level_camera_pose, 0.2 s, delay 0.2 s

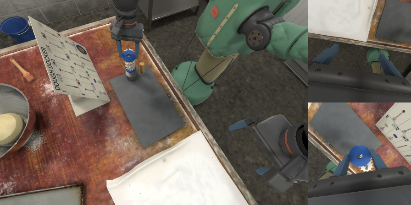R -69 469 392, -2 97 -26, -100 0 6, 57. L 274 358 17, 0 100 0, -43 0 90, 110. Camera 737, 7 93 36, 100 -8 0
R483617348498597474400500506057 L568589254500600500457500590110

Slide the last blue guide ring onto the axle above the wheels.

R481616360500597474400501502047
